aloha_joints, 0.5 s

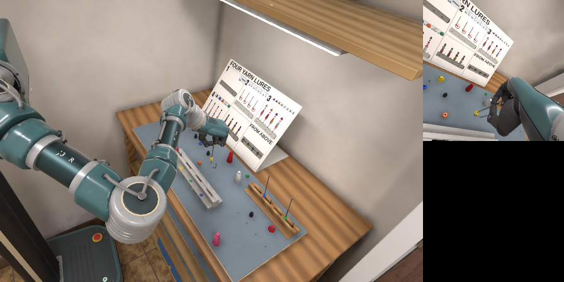R joints 61 49 -70 112 30 -78 68, 583 -159 168, 12 -5 -99, 98 -13 13, 0, tips 17 37 106, 19 50 108, 7 45 63, -10 42 56, -22 42 51. Torso joints 738. Camera 239 -706 750, 39 65 -66, 89 -44 10
[1.067, 0.864, -1.218, 1.959, 0.529, -1.369, 1.190, 0.00, 0.017, 0.037, 0.106, 0.019, 0.050, 0.108, 0.007, 0.045, 0.063, -0.010, 0.042, 0.056, -0.022, 0.042, 0.051, 0.738]

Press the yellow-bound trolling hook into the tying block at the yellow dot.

[1.014, 0.788, -1.280, 2.137, 0.426, -1.538, 1.372, 0.00, 0.018, 0.043, 0.103, 0.020, 0.044, 0.104, 0.007, 0.045, 0.063, -0.011, 0.042, 0.056, -0.021, 0.041, 0.052, 0.738]
